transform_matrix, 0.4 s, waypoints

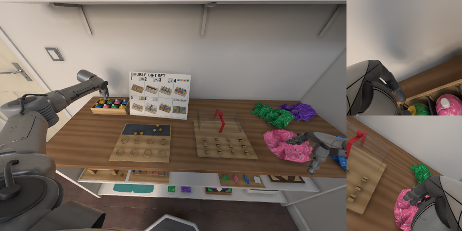R 478 -400 959, 0 0 -100, 100 0 0, 104, tips 9 -10 133, 25 112 135, 6 113 135, -11 113 131. L 738 689 884, 0 0 -100, -89 -46 0, 7, tips 17 -35 122, 18 -68 123, 7 -47 77, -11 -44 68. Base. Head 14 42. Camera 136 21 1373, 72 18 -67, 24 -97 0
right matrix: 0.000 1.000 -0.003 0.478 1.000 0.000 -0.002 -0.400 -0.002 -0.003 -1.000 0.959; gripper: 0.104; thumb: 0.009 -0.010 0.133; index: 0.025 0.112 0.135; middle: 0.006 0.113 0.135; ring: -0.011 0.113 0.131
left matrix: 0.464 -0.886 0.005 0.738 -0.886 -0.464 0.000 0.689 0.002 -0.004 -1.000 0.884; gripper: 0.007; thumb: 0.017 -0.035 0.122; index: 0.018 -0.068 0.123; middle: 0.007 -0.047 0.077; ring: -0.011 -0.044 0.068
base: 0.000 0.000 0.000
head: 0.244 0.733

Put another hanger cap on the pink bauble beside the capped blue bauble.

right matrix: 0.000 1.000 -0.003 0.477 1.000 0.000 -0.002 -0.400 -0.002 -0.003 -1.000 0.959; middle: 0.007 0.113 0.135
left matrix: 0.216 -0.976 0.007 0.700 -0.976 -0.216 -0.003 0.623 0.005 -0.006 -1.000 0.904; gripper: 0.015; thumb: 0.017 -0.028 0.122; index: 0.017 -0.073 0.124; middle: 0.007 -0.047 0.080; ring: -0.011 -0.043 0.071
